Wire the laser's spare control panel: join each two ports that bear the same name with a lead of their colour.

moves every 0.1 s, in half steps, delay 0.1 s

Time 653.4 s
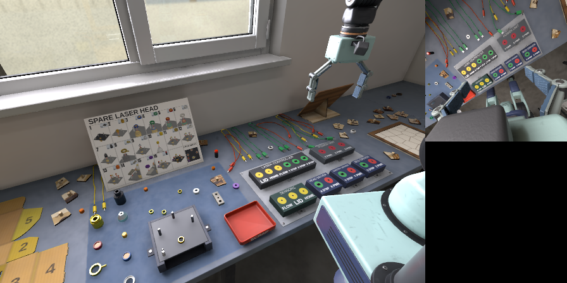C535 R595571408500600499600500508138e591461331

hold
R500494500
R500480500e500482500
R500468500e499464502
R500466500e499460502
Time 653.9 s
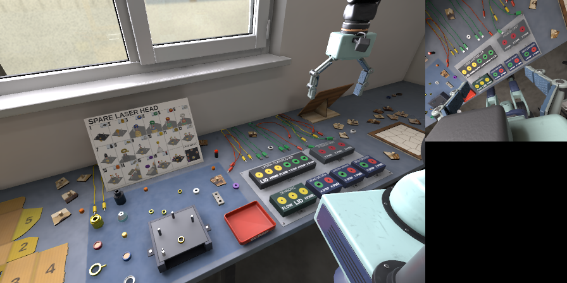C535 R595568408500600499600500508138e591459330

R500476500e499472502
hold
hold
hold
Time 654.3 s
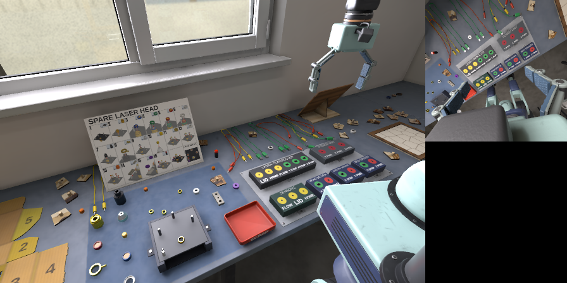C535 R595564408500600499600500508138e591453331

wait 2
B501499501
B504496506
B508490514
B514483523
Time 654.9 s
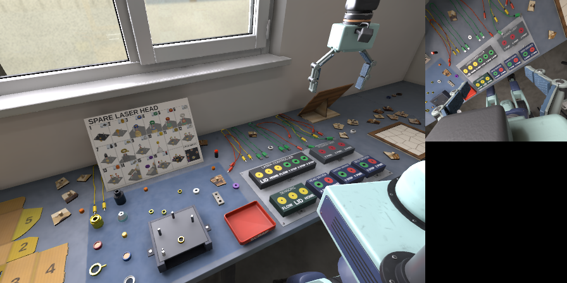C535 R595564409500600500600500509138e592453331

B519477531
B523473537
R500500500 B526470541
B528468544
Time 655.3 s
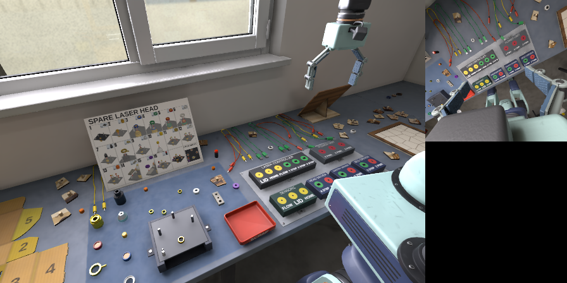C535 R594564417500600500599500517138e597453339

B529467546
B529467546
B527469543
B524472539
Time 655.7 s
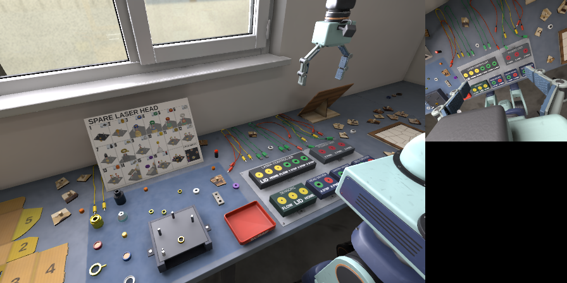C535 R591564429500600499595500531138e605453353

B521476533
B516481526
B510488518
B505494509
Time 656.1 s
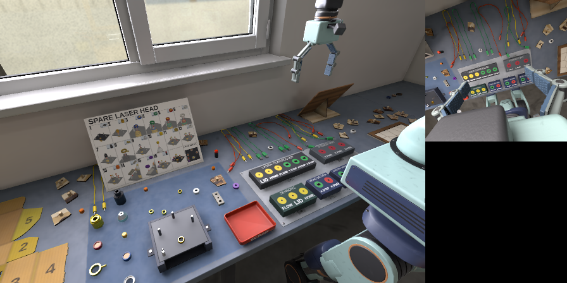C535 R588564439500600499592500540138e609453364

hold
hold
hold
hold
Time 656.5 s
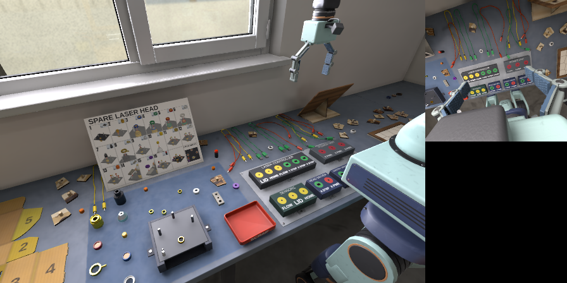C535 R587564440500600499591500542138e610453366

hold
R503510502497514498460
R508522503492532494460
R512540507486558489460
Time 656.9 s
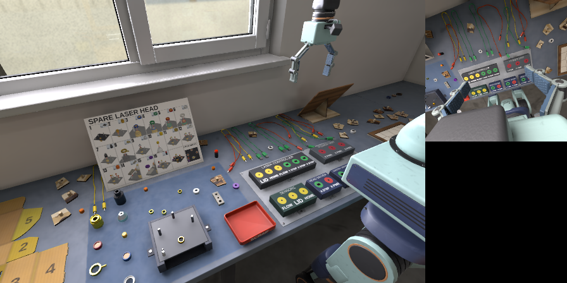C535 R588565440502600498594499535135e609454367

R520558510485580484460
R527578510486592475460
R530590510488596469460
R531600508492598461460
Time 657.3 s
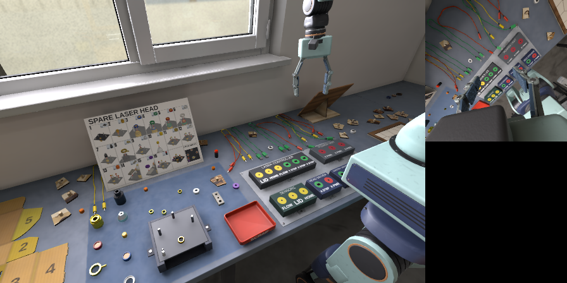C535 R592579442511598483596485476082e600460380

R534602508498596456460
R532600507503592452467
R531598506508588449500
R528600506515586444500
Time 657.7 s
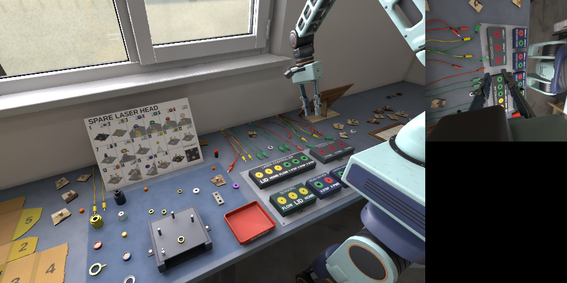C535 R600601443526591467547459422027e583477398

R526600505520586437500
R523594502526582435500
R519584502531574436500
R514570501532566441500
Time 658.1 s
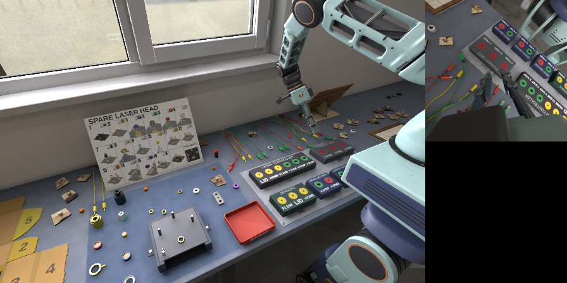C535 R605622444543580458472467410027e566505408

R507556500528552449500
R503540500521532466500
R501526498513518482500
R500512500508508493500
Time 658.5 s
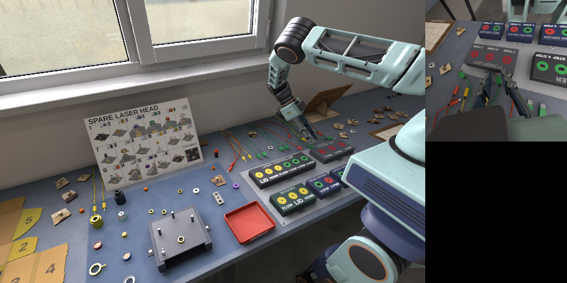C535 R606633444554571454437498422027e557527408

R502506501
R503504500
R505504496
hold
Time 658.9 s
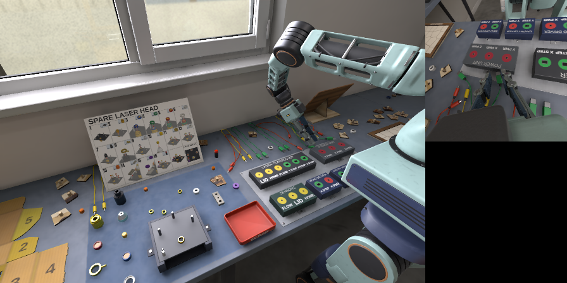C535 R607634444554571455435501424027e556530408

hold
hold
R497502500
R496506502500504500500
R493508502500506500500
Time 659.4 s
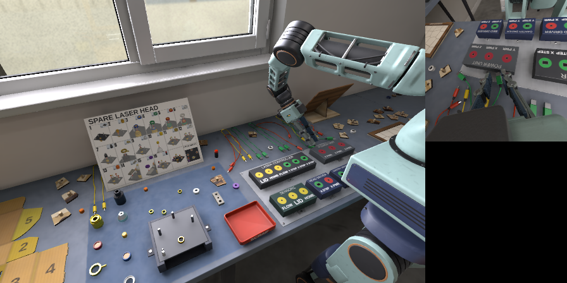C535 R607635444554571455435500424027e556530408

R496510502500506500500
R497510500499504502500
R497512500
R499512502500502500500
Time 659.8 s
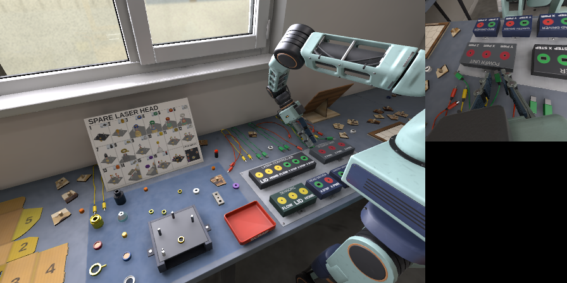C535 R606637444552571452432500426027e558532410

R500512500
R500510500
R500510500
R500508500
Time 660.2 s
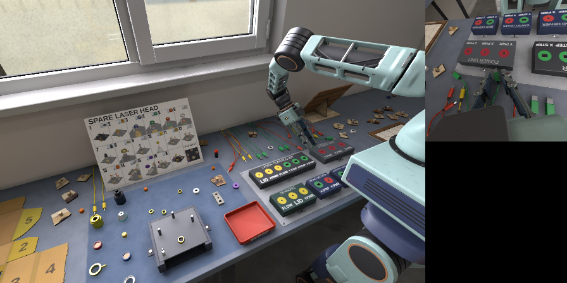C535 R606639444552571452432500427027e558534411

R500510500
R500512500
R500500500
hold
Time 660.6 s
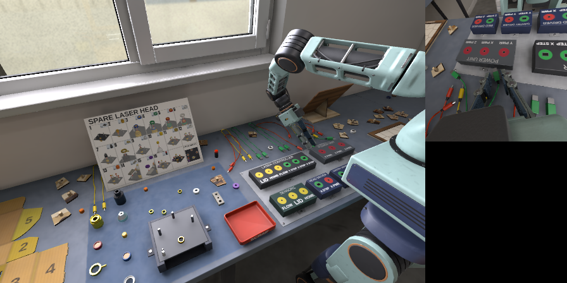C535 R606640444552570451432500427027e559535411

hold
hold
hold
hold
R498500499500500500473
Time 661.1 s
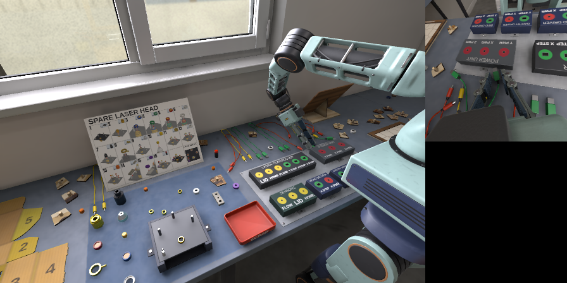C535 R606640444552571452432500427027e558534411

hold
hold
hold
hold
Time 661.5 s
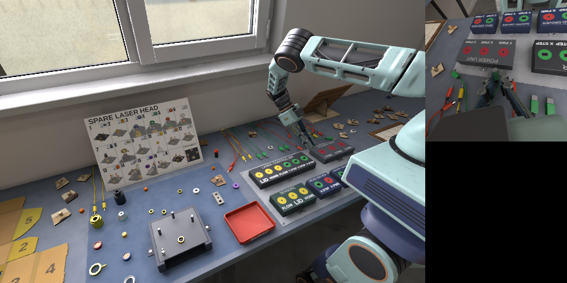C535 R605640444552571452432500427014e558534411

hold
hold
hold
R500494500498498499500
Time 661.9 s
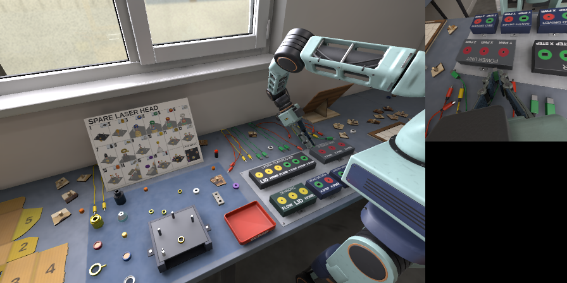C535 R605640444552571452432500427013e558534411

R500486500498496499500
R496476502493490502500
R488466506483480510500
R475458506465460524500
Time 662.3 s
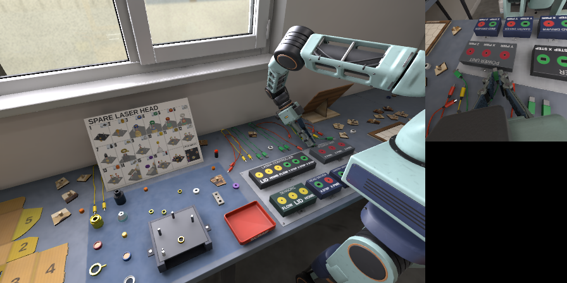C535 R605636445553570452436496423013e558533410

R468456503448444536500
R464460488438436546500
R467468470430432553500
R470478457430432557500
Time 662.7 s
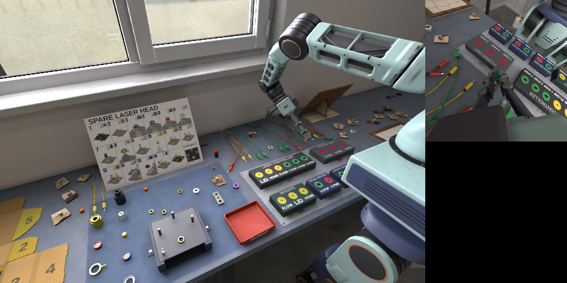C535 R598627444554566449481450416013e561526412

R470486450432436561500
R470492447433438562500
R468496446434440565500
R462498444437444568500
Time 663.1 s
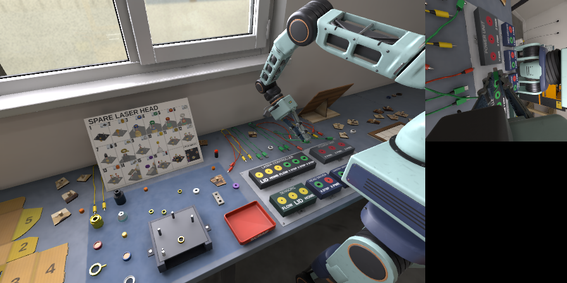C535 R592624434551564443539423450013e566517414

R458500446439446572500
R458502453442448574500
R461504456445450576500
R468510463455458571500
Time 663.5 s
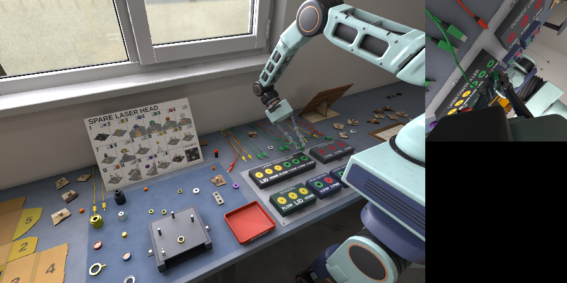C535 R582624422543561433588455515013e573514418

R478514473464468558500
R488516483476480539500
R496514492488490523500
R500510497
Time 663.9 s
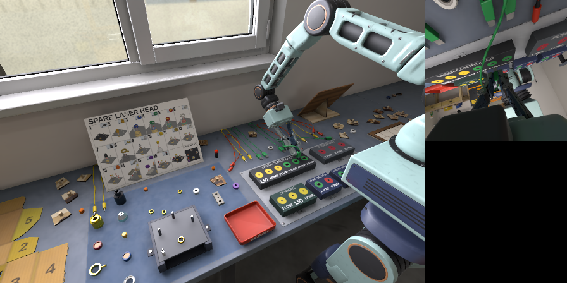C535 R578627417534559427591497541013e581515423

R500506500500500503500
hold
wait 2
R499500502
R495500504
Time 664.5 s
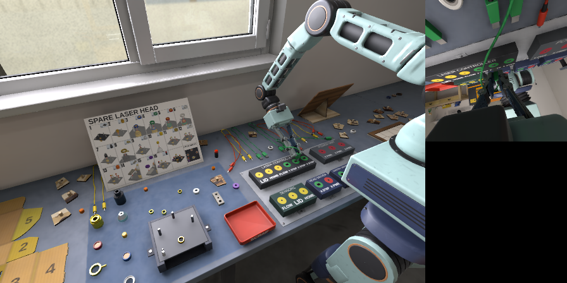C535 R578628417533560427591500541013e582516423

R494502505
R496504502
R500506500
R501508498
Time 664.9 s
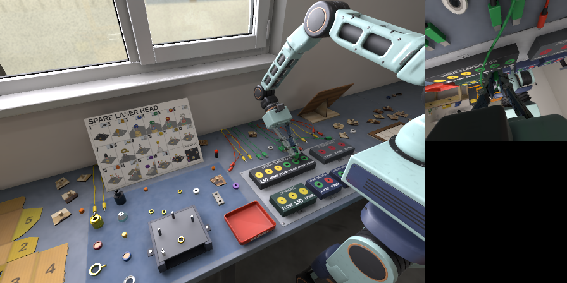C535 R577629417533560427591500541013e581517423

R500508500
R500508500
R500508500
R499508502
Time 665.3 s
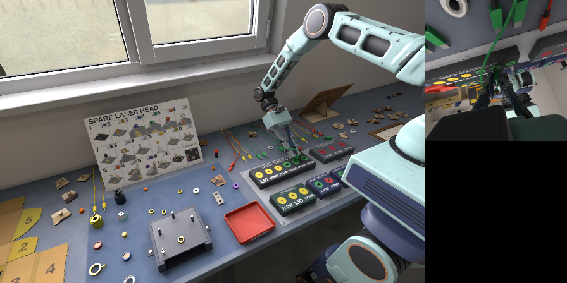C535 R577630417533560427591500541013e581518424

R500500500
hold
hold
hold
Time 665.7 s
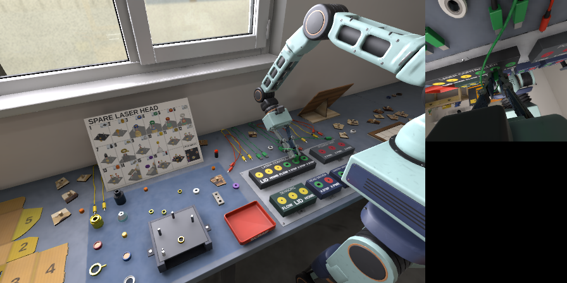C535 R577631417533560427591500541013e581518424

hold
hold
R499498502
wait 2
R499502502
R499506502
R499510502
R499516502
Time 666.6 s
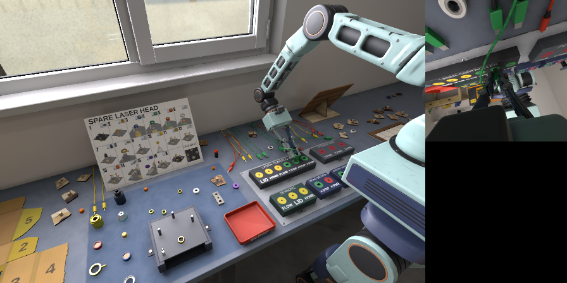C535 R577631417533560427591500541013e581519424

R499518502
R500518500502500501500
R500522500
R500524500
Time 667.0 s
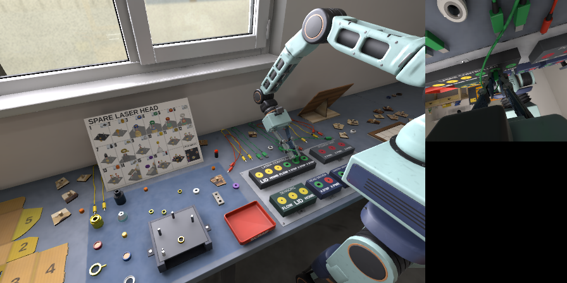C535 R577632417534558426591500541013e581521424

R500528500
R500532500
R499500502502500501500
R500498500503500502500
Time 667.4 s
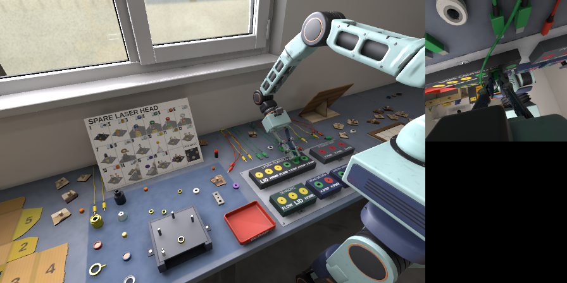C535 R577633418534557425591500541013e581523425

hold
hold
hold
hold
R497498500502500501500
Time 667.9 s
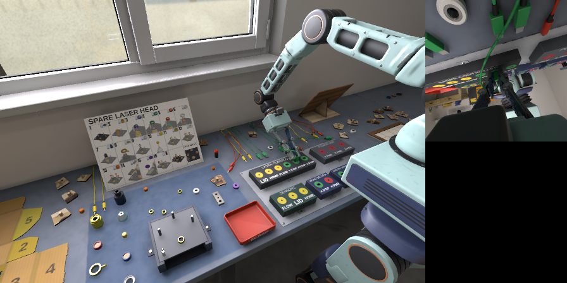C535 R577633417533559426591500541013e581521425

hold
R497500500502500501500
R497504500
R497508500
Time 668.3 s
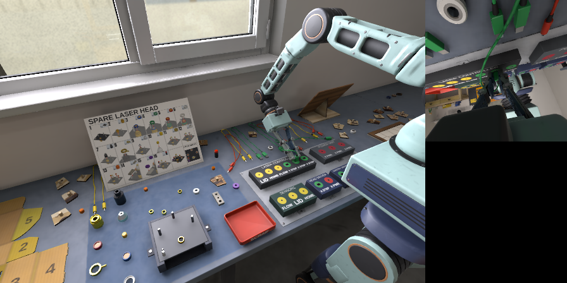C535 R577633417533559427591500541013e581521424

R497514500
R497518500502500501500
R497522500
R498526499
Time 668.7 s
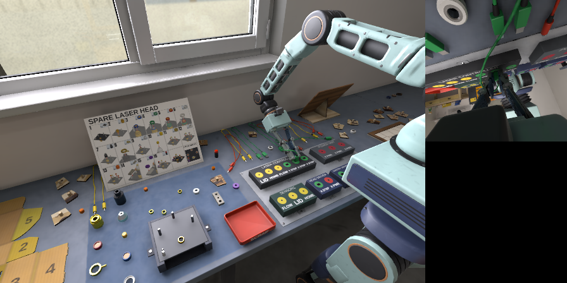C535 R577633417533558426591500541013e581522425

R498530499
R498536499
R499502502500500500500
hold
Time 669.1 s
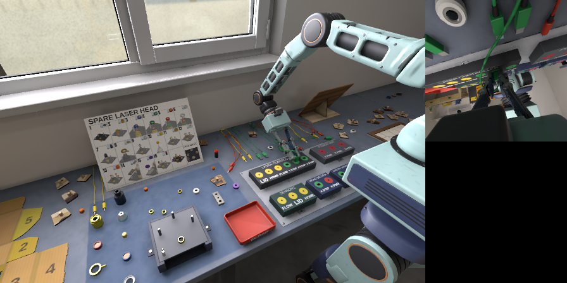C535 R577633418534557425591499540013e581524425

hold
hold
hold
hold
hold
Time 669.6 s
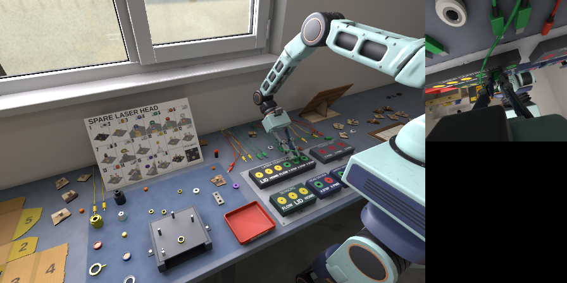C535 R577633418534557425591500541013e581523425

hold
R499504502
R499508502
R499512502
R499516502
R499522502
R499526502
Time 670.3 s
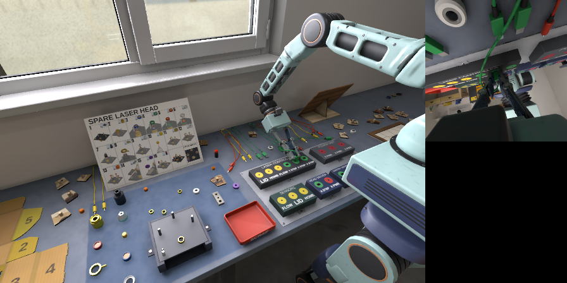C535 R577633418534556425592499540013e581524425

R499530502
R499536502
R500540500
R499502502500500500500
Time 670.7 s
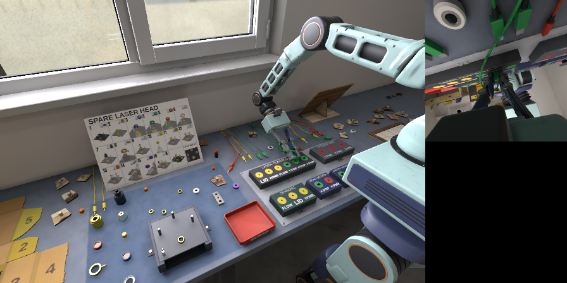C535 R577633418534555424592499540013e580526425

hold
hold
hold
hold
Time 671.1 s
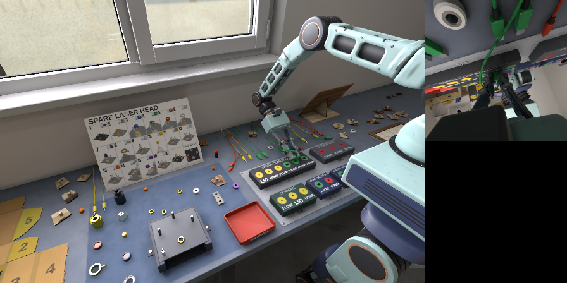C535 R577633418535554423591499541013e580526425

hold
R499504502
R499508502
R500510500
R500514500
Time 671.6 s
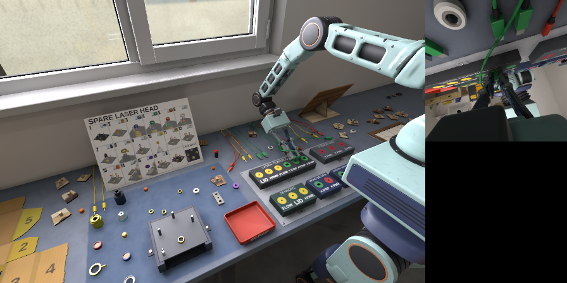C535 R577633418535554423591499541013e580526425

R501516498
R500520497
R501524496
R501526496
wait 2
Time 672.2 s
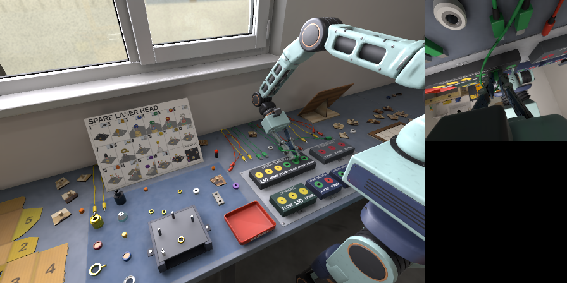C535 R577633418535554423591499541013e580527425

R502528494
R502530494
R503532492
R503534492
hold
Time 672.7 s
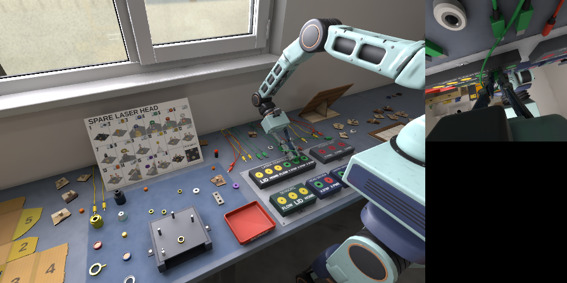C535 R577633418535553423591499541013e580527425

hold
R503528492
R504522495
R502514497
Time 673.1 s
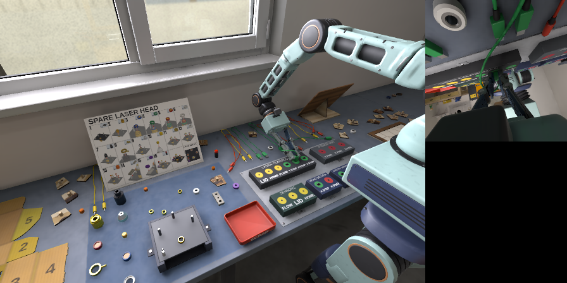C535 R577633418535553423591499541013e580528425

R501508498
R500500500
R499496502
R499494502
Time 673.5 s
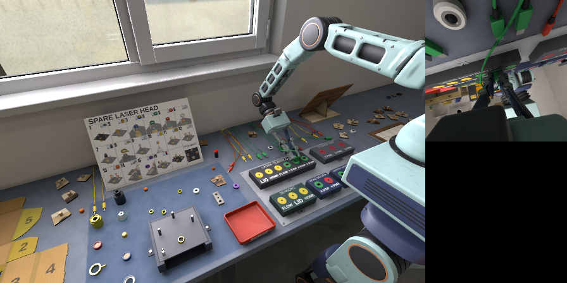C535 R577633418535554424591499541013e580526425

hold
hold
R500500500500500500500
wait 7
R500500500500500500510
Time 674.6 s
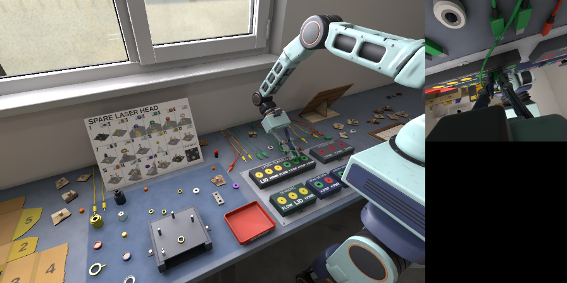C535 R577633418534555424591499541013e580525425

R500500500500500500509
hold
hold
R499500502
